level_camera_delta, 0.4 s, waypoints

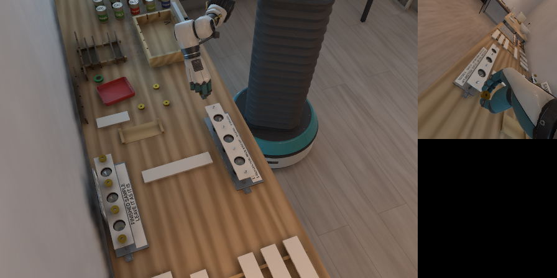R -19 1033 988, 2 100 -3, 38 -4 -92, 17, tips 15 29 125, 24 59 125, 6 62 125, -10 43 56, -22 42 51. Base. Camera 1158, 0 80 60, 100 0 0

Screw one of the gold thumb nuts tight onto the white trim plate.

R537503467499475501485t501521493i498492497m500488494r500500500l500500500 B500500500
